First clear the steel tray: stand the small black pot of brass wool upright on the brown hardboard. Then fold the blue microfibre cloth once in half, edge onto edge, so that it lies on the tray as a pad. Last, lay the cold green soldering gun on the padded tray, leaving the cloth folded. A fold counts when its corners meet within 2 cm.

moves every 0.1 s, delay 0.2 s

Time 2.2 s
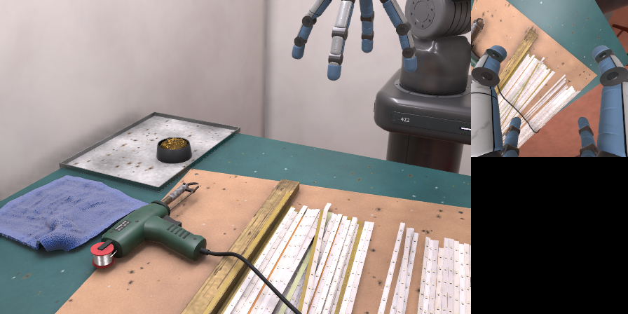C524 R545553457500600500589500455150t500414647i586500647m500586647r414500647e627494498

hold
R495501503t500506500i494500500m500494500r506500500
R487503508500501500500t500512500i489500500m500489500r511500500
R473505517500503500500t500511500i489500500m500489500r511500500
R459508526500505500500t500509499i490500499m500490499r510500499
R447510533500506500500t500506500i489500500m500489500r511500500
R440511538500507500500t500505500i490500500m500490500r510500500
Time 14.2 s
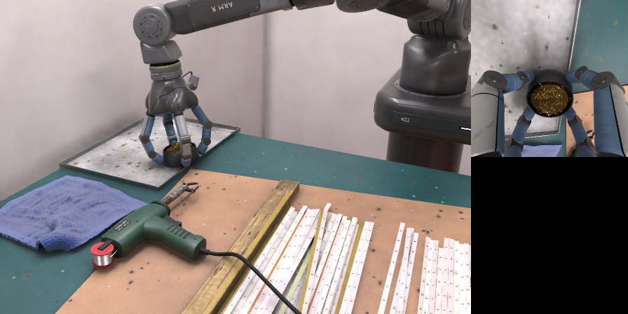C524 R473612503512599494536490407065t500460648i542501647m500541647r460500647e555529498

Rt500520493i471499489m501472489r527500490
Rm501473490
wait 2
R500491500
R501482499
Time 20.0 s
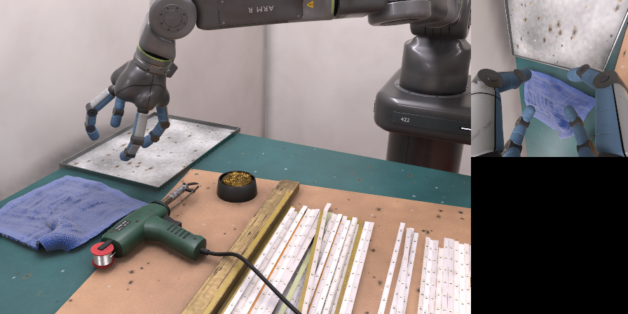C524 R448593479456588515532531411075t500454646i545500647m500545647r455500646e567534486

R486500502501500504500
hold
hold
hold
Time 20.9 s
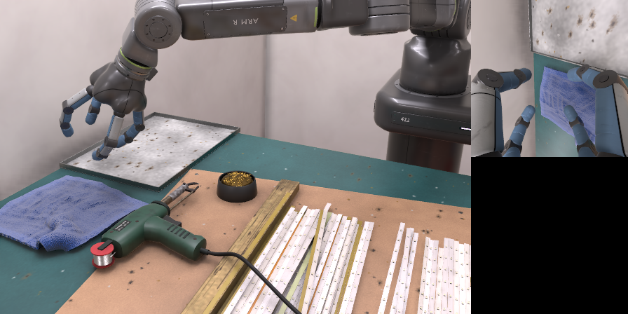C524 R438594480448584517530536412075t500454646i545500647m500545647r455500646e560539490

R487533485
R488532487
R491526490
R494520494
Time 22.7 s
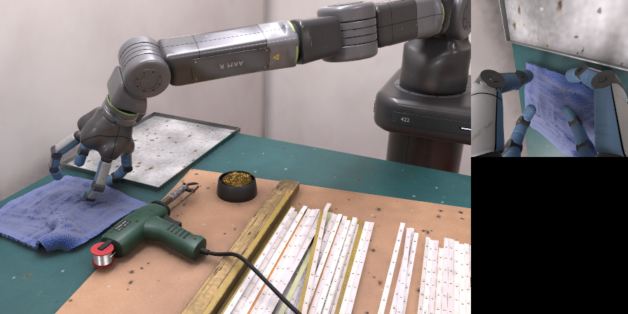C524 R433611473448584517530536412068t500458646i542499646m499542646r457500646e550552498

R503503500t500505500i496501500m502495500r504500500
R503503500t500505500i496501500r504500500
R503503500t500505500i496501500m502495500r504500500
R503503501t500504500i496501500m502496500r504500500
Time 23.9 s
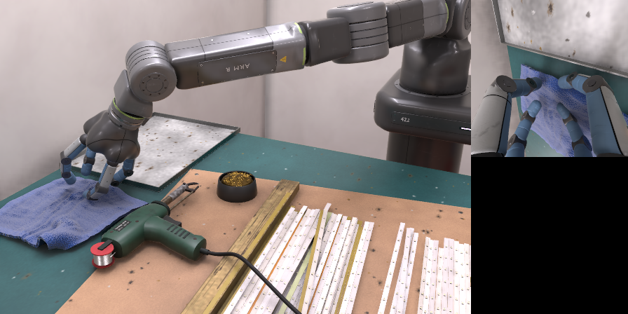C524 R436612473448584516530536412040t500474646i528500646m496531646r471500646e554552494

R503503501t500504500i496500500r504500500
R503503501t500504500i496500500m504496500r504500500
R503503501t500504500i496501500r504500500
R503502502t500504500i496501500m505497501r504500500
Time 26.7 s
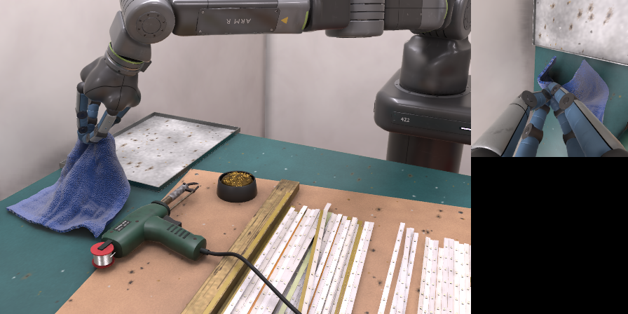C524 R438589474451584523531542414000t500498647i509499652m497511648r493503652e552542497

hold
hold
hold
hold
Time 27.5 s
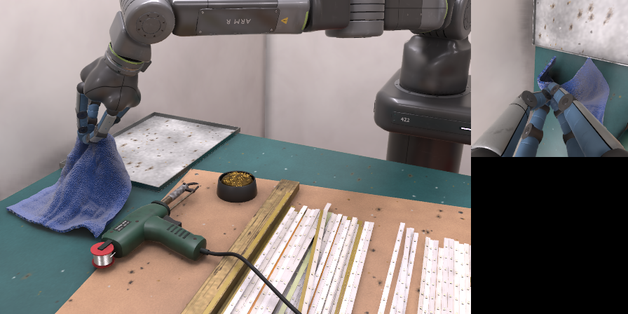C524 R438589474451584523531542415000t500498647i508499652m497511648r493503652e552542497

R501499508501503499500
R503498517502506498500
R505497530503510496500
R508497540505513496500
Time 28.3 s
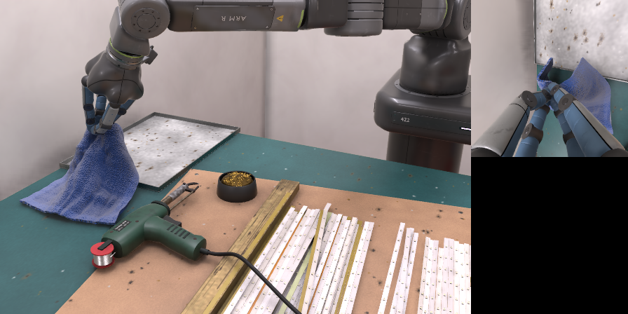C524 R441588485458585532522544413000t500498647i509499652m497511648r493503652e552541497

R526502553509512500500
R526503553509511501500
R526503553509511501500
R525503550509510501500
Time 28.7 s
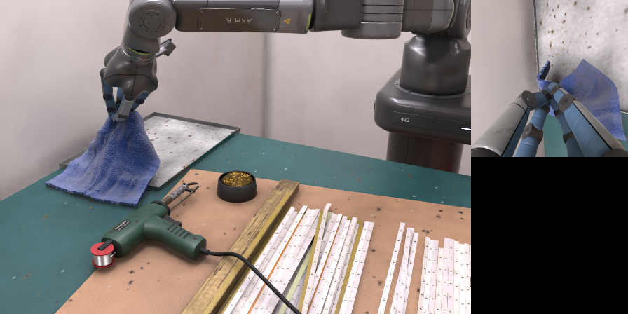C524 R447588501464582545511551415000t500498647i509499652m497511648r493503652e559541490

R522503543508509501500
R517502533506507500500
R510501521504505500500
R505501511
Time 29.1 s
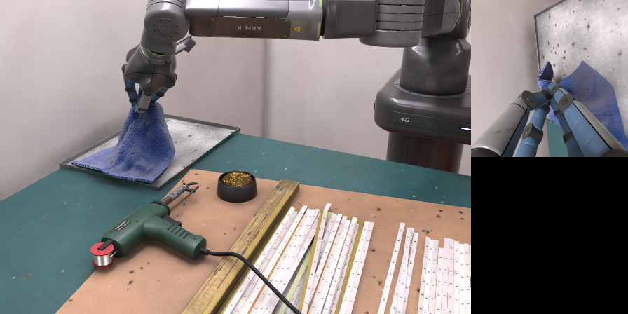C524 R455589516469577555501558419000t500498647i509499652m497511648r493503652e566543485

hold
hold
hold
hold
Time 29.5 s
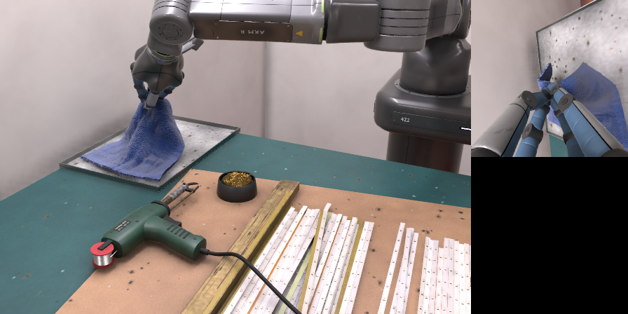C524 R458589522471575559498561421000t500498647i509499652m497511648r493503652e567545484

hold
hold
hold
hold
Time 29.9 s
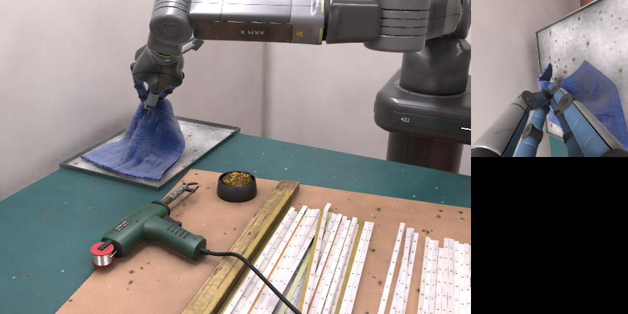C524 R458589522471575559498561421000t500498647i509499652m497511648r493503652e567545484

R501507499499498497500
R502515499499495494500
R502524499498493491500
R502529499498492489500
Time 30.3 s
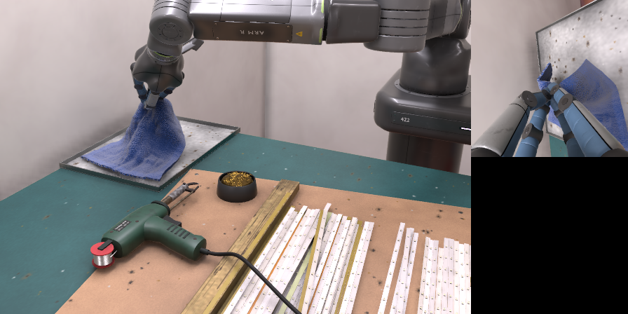C524 R458590522471575559498561421000t500498647i509499652m497511648r493503652e567545484

R503532499498491488500
R503533499498491487500
R503531499498491488500
R502527499498492490500
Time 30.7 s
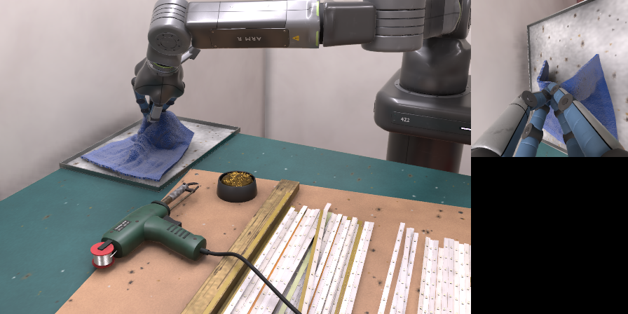C524 R458598521475579555510559420000t500498647i509499652m497511648r493503652e566545485

R502519499498495493500
hold
R500504499499499498500
hold
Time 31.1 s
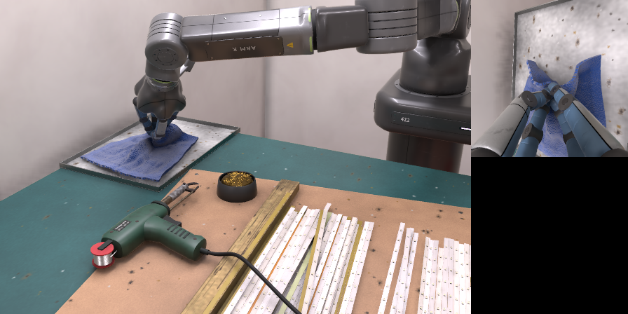C524 R459606521479583552524556420000t500499647i508499652m497511648r493503652e563546486

R500500500
hold
R501500502501499500500
R503500507503497498500
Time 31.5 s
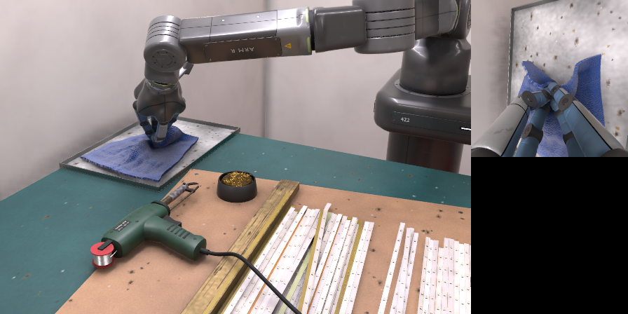C524 R459607521480584551525555420000t500499647i508499652m497511648r493503652e563546487

R506499515506493496500
R509499523509490493500
R511498528512488492500
R512499532513487491500
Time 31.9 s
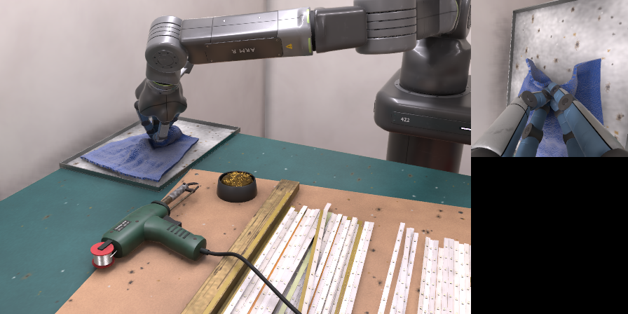C524 R460607522480583552528556422000t500499647i508499652m497511648r493503652e563546486

R512499532514486491500e510501493
R511499530513487491500
R510499526512488492500
R507499518
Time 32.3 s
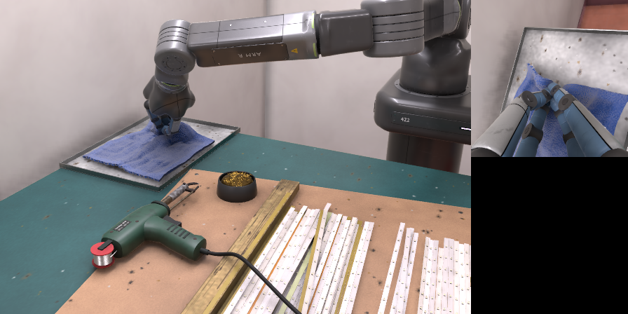C524 R463607531480578560543562434000t500499647i509499652m497511647r493503652e566547484

hold
hold
R501500502501500499500m503463471
hold
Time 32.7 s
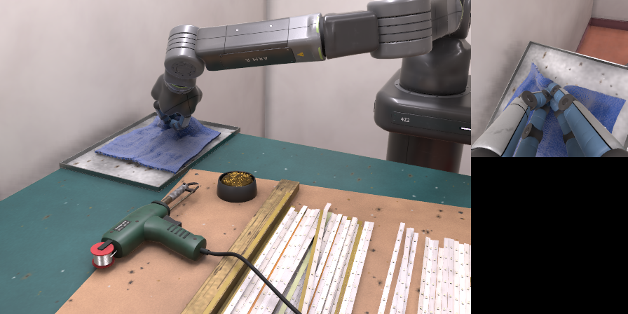C524 R466606538478573565553565445000t500499647i509499652m497511647r493502652e569547483

hold
R497498493501501500500
R493495485503502501500
R489493476503503502500
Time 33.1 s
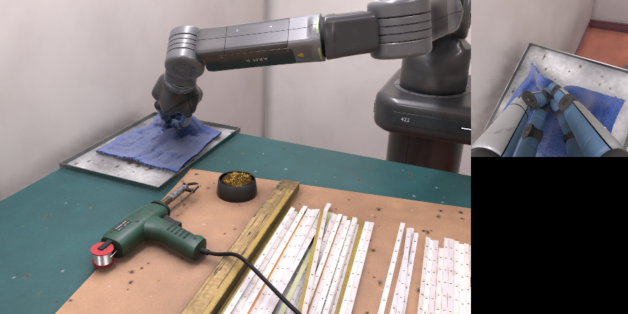C524 R466606539479572566554565446000t500499647i509499652m497511647r493503652e568547483

R487493471504504502500
R485493468502503503500
R484494466501503504500
R484495467499501506500
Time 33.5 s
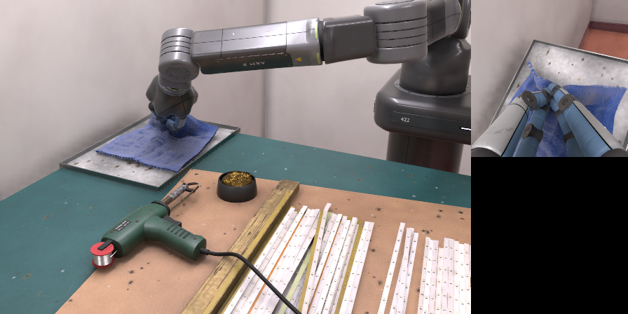C524 R464605533480570568552567446000t500499647i509499652m497511647r493503652e567549484

R484497467498500507500
R485498470497499507500
R486499474497499506500
R490499482
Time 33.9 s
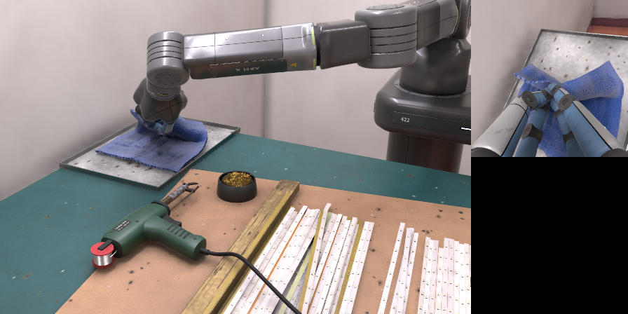C524 R459603523478569569547570446000t500499647i509499652m497511647r493503652e564552486

hold
hold
hold
hold
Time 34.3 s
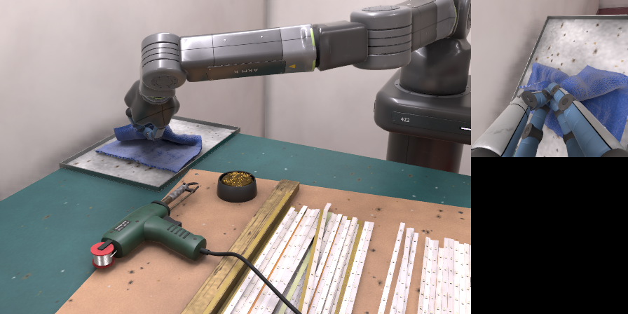C524 R455603516474569567544571444000t500499647i509499652m497511647r493503652e562552487

R497504495499499501500
R493509490497499502500
R490513485496497503500
R488515483495496504500
R488514482494495504500
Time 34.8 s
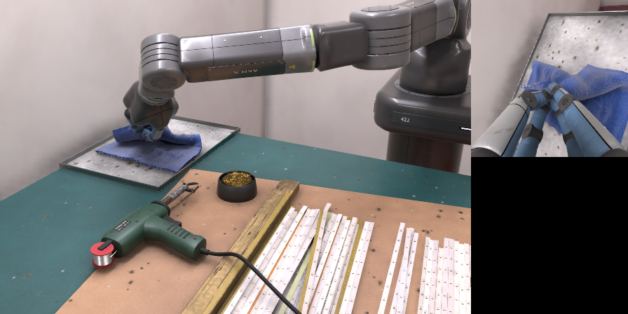C524 R454603515472570566544570444000t500499647i509499652m497511647r493503652e562553487

R489512484494495504500
R492508488
hold
hold
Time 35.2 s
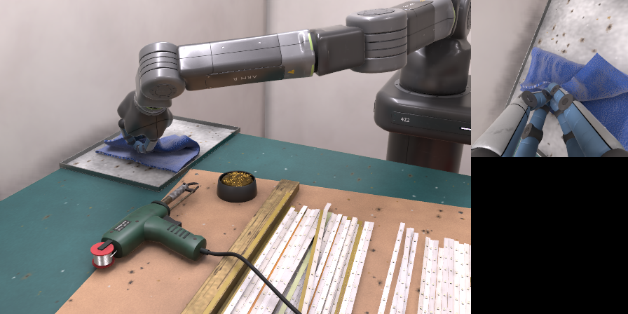C524 R451608510467572561543569442000t500499647i508499652m497511647r493503652e561554488

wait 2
R500499500t500526481i454501466r545497466
R500498500t500513490i467501477m503475482r531497478
R500496500t500490498i495501491m503501495r504497491
R500496500t500473500i521501495m503520499r477498496
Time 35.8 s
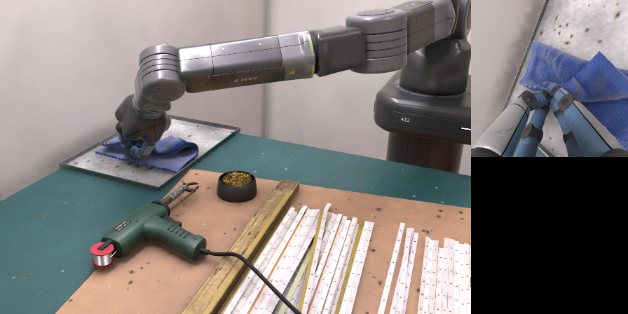C524 R449609508465573559543568441000t500499647i509499652m497511647r493503652e561554488

R500496500t500471500i526502496m503524500r473498495
R500496500t500478501i529502496m503525501r477499498
R500496500t500489500i514500499m501511501
R500494500t500496500i504500499m500503500r495500500
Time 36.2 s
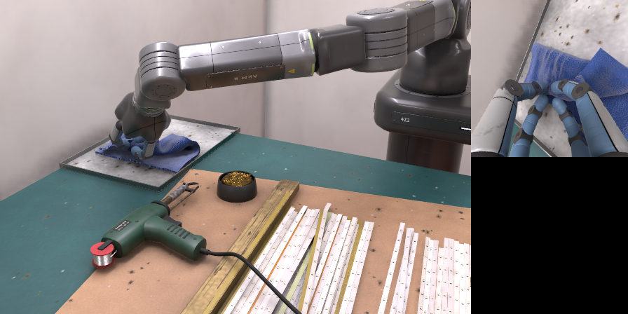C524 R449608508465573559544568441030t500477646i520500647m499523646r480500647e561553488

R500489498499500500500i498500501m499498501
R500482497498500499500
R503476499492502497500
R506473502487504494500
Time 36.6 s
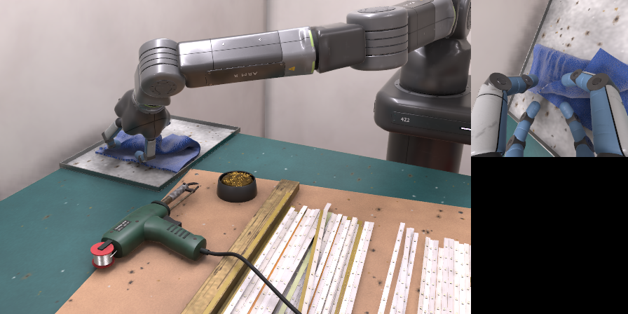C524 R449606508465573559544568441051t500467646i534500646m500534646r467500646e561553488

R509476508482505492500
R510483511479506490500
R511489514477507489500
R511493515477507489500
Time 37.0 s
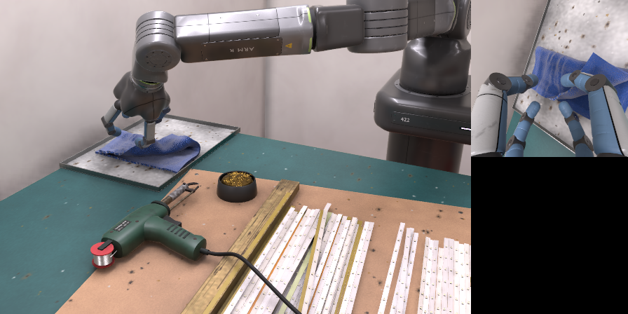C524 R451599508470580552545560433050t500467646i533500647m500533647r467500646e560545489

R512495515477507489500
R512496516477507489500
R512496516477507489500
R512496516477506490500
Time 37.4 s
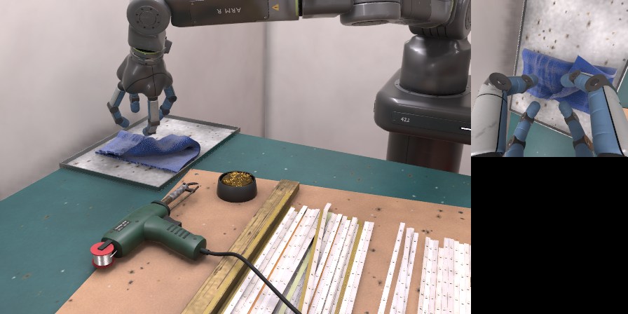C524 R455597512483593533545537419050t500467646i533500647m500533647r467500646e557535494

R511497514479506491500
R509498512482505492500
hold
R503499504
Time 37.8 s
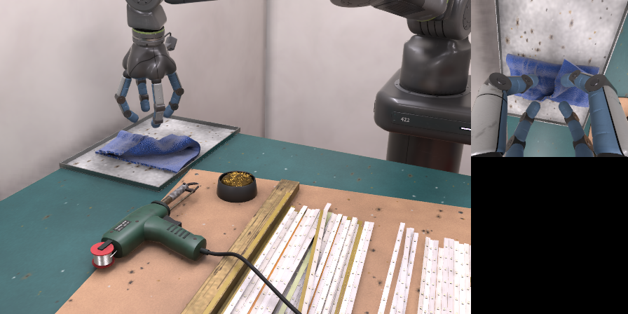C524 R459596516495599511541512410050t500467646i533500647m500533647r467500646e553527501

hold
R500500501499500499500
R500500501
hold
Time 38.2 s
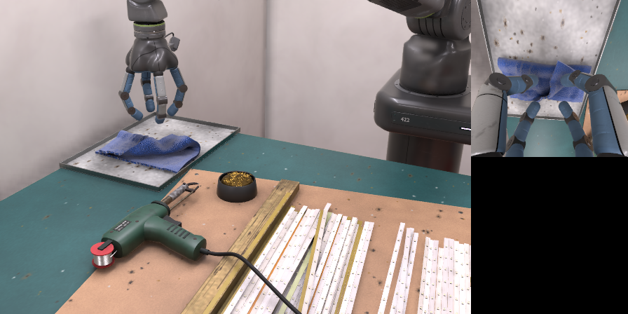C524 R460595517499600501539501408050t500467646i533500647m500533647r467500646e551525504

Ri501500500m500501500r499500501
Rt500492503i512500503m500508502r487500504
Rt500479505i532500505m500525505r462500504
Rt500461503i559500496m500541502r435500492
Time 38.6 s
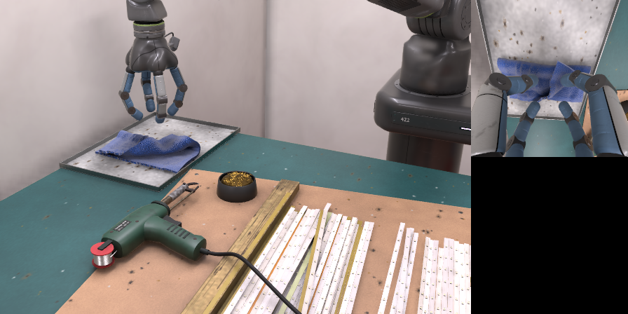C524 R460595518500600500539500408050t500467646i533500647m500533647r466500647e550525505

Rt500459499i562500486m500544498r433500481
Rt500469496m500532495
Rt500483496i523500488
Ri513500491r492500493
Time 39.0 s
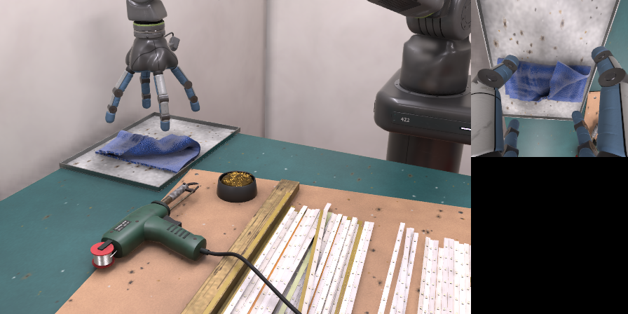C524 R460595518500600500539500408134t500425650i593500644m500575650r400500640e550525505

Rt500497499i510500492r496500496
Rr497500497
R500500500499501500500t500508500i504500496m500496500
R502502502496503500500t500513500m500491500
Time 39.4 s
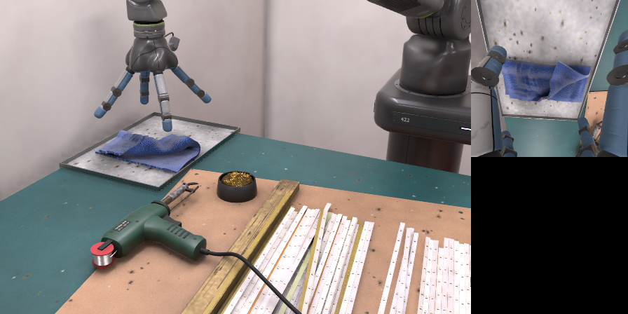C524 R460595518500600500539500408150t500414647i611500632m500586647r389500633e550525505

R503503504493505499500m500488500
R504504506490507498500t500509499m500489499
R504504507488509498500t500506500m500489500r497500497
R505505507487509498500t500505500m500489500
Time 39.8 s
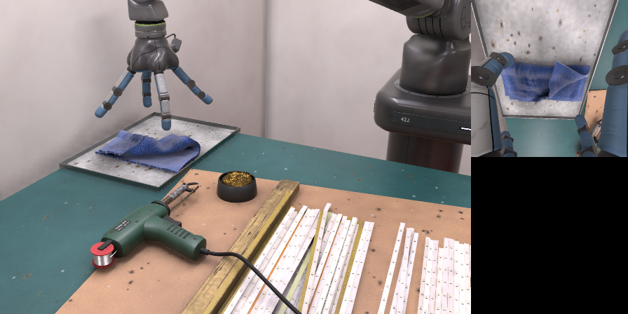C524 R461596518500600496536496407133t500426647i611500633m500575647r388500632e550524505

R505505507486510498500t500505500m500488500
R505505507486509498500t500506500m500488500
R505505507486510497500t500507500m500488500
R505505508487510497500t500507500m500488500
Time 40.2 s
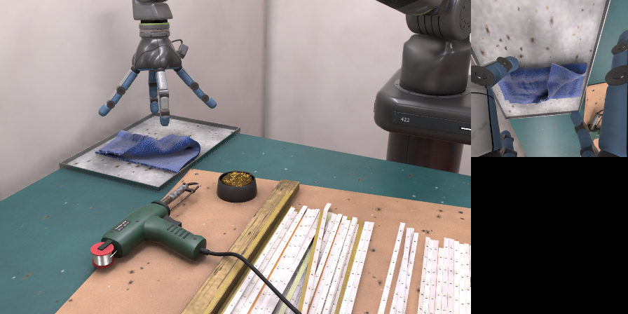C524 R462598520502598483527483405112t500434647i610500633m500562647r389500632e549522509

R505506507487510497500t500508500m500488500
R505506508487509498500t500508500m500488500
R505505507486509498500t500508500m500488500
R505505507486509498500t500507500m500488500
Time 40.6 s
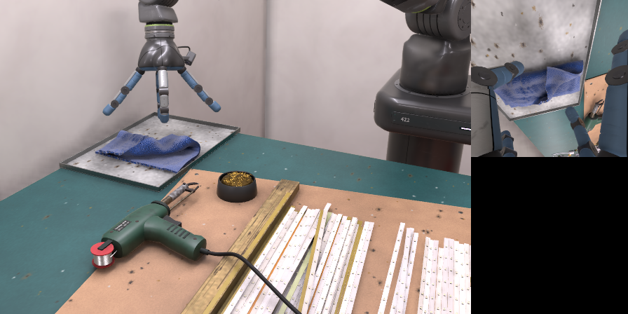C524 R464599522502595469517469406089t500443647i610500633m500548647r389500632e547520512

R505505508486509498500t500510500m500488500
R505506507487509497500t500512500m500495500
R505506508487509497500t500512500m500495500
R505505506488509498500t500513500
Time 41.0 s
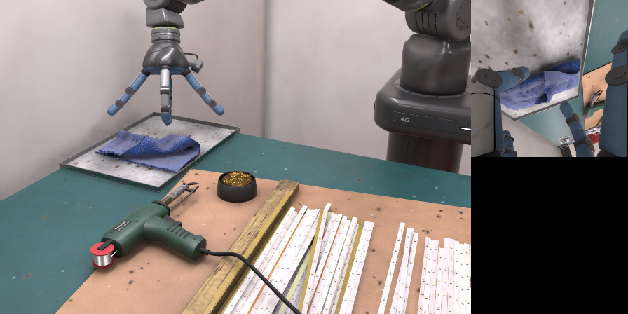C524 R465601523500589455507455411065t500453647i610500633m500535647r389500632e546518516

R505504506489508498500t500504499m500493498
Rt500501500m500499500
Rt500504500
R500501501t500510497i503500498m500490496r498500498
